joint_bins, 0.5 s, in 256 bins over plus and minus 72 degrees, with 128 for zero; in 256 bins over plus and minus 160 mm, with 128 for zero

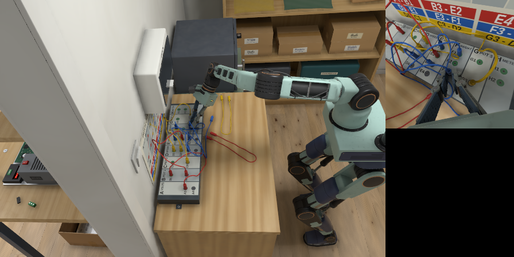R joints -15 72 -61 84 -78 -74 68, 692 -96 835, 44 37 -82, 65 -76 1, 13. Torso joints 329. Base. Camera 506 942 2005, 12 -65 -75, -99 -7 -10

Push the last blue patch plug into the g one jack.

123 120 119 136 121 124 126 51 128 128 128 128
